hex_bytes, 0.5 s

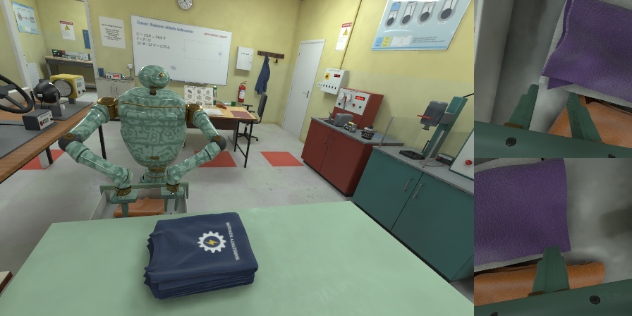R -465 759 844, 3 100 -9, -97 0 -25, 0. L -262 759 917, -5 99 -11, -94 -9 -34, 39. Base. Camera 1459, 5 41 91, 99 -13 0

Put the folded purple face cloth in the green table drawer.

800800800800800800FFF7EC80281078B8673F9AB4800800800
